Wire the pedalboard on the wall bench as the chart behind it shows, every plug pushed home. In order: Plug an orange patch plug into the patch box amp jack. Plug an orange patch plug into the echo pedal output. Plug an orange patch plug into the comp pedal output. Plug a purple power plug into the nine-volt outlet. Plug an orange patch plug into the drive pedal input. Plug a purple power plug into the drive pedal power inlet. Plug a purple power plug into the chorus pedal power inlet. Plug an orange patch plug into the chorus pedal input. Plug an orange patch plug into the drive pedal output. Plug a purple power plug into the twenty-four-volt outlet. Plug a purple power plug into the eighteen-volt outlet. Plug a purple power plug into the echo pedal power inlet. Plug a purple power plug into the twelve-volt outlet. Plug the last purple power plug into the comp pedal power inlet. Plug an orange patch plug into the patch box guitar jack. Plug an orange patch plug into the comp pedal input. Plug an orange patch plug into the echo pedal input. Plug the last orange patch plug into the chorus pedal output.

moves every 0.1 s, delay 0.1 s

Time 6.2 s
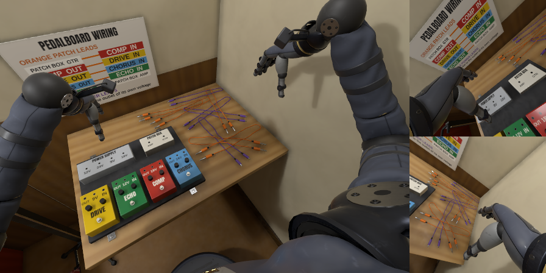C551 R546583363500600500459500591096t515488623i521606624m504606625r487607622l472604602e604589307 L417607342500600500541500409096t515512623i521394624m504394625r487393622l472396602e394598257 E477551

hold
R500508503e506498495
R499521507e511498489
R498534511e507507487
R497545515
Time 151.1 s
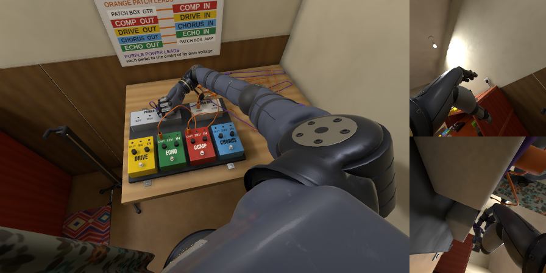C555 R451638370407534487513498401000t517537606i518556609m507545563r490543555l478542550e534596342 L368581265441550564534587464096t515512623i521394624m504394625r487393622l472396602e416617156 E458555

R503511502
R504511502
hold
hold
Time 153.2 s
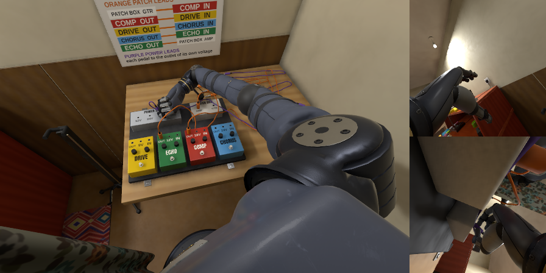C555 R450638370407534487513498401000t517537607i518556608m507545563r490543555l478542550e533596343 L368581265441550564534587464096t515512623i521394624m504394625r487393622l472396602e416617157 E458555

hold
hold
R504512502 L500501504
hold
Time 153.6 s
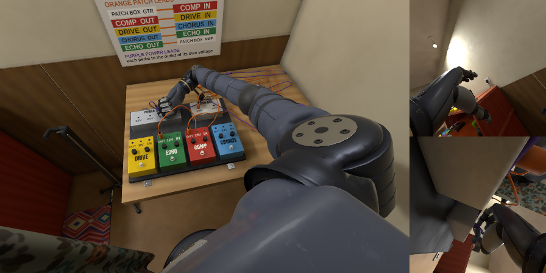C555 R451638370407534487513498401000t517537607i518556608m507545563r490543555l478542550e534596342 L368581265441550564534587464096t515512623i521394624m504394625r487393622l472396602e416617156 E458555

hold
R504509502
R504504502
R503498503
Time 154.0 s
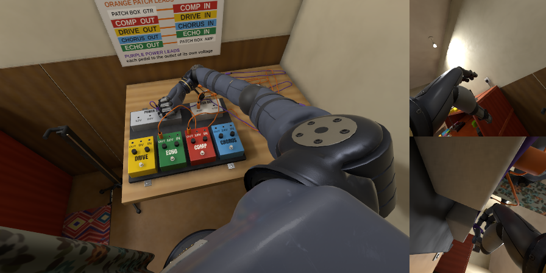C555 R451638370407535487513498401000t517537607i518556609m507545563r490543555l478542550e536596342 L368581265441550564534587464096t515512623i521394624m504394625r487393622l472396602e416617156 E458555

R502492503
R501485502
R501481500
R500487499t502517489i504482488m500500499
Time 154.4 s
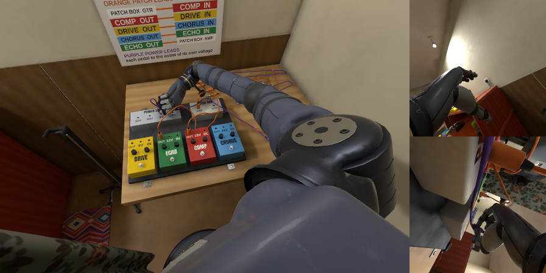C555 R452633370407535487513498401000t518537607i518556609m507545563r490543555l478542550e538595342 L368581265441550563534587464096t515512623i521394624m504394625r487393622l472396602e416617155 E458555

Rt501512493i503486492r499501499l500500499
R499500500t501510494i502489493
Rl501500500
Rr500500501
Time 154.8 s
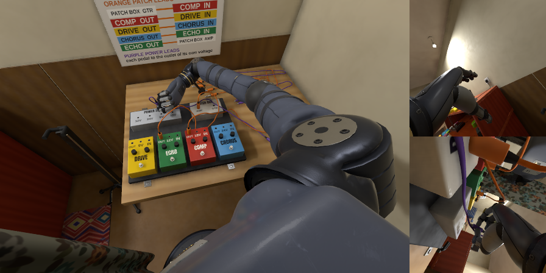C555 R452631370407535487513498401000t517537607i521556609m507545562r490544555l477542550e540594342 L368581265441550563534587464096t515512623i521394624m504394625r487393622l472396602e416617155 E458555

L500500499
R501500500 L500500500
R501500500
hold
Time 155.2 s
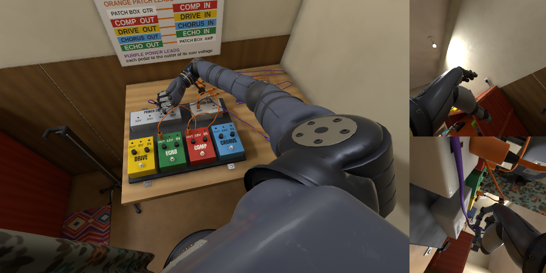C555 R452631370407535487513498401000t516537607i523555609m507545562r490543556l478542550e539594343 L368581265441550563534587464096t515512623i521394624m504394625r487393622l472396602e416617155 E458555

hold
Rt504510494m500500501
hold
hold
